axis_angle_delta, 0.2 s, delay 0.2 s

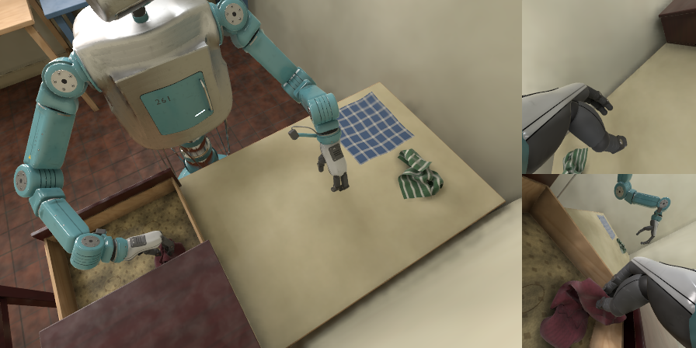R 480 -241 122, 24 18 -95, 1 98 19, 5, tips 16 31 125, 21 50 126, 5 52 126. L 559 285 234, 0 0 -100, -100 0 0, 56, tips 15 -11 124, 21 -82 126, 4 -82 125. Base. Camera 812 -56 1005, -42 20 -89, 49 87 -3

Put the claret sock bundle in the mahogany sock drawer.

right position: 0.4 -5.1 -4.5; rotation: 0.99 0.15 0.08 15.1; gripper: 0.0; thumb: 0.4 4.0 -1.9; index: -0.3 -2.5 -1.3; middle: 0.0 -1.5 -0.9
left position: 0.0 0.0 0.0; gripper: 5.6; thumb: 0.0 0.0 0.0; index: 0.0 0.0 0.0; middle: 0.0 -0.1 0.0
base: 0.0 0.0 0.0
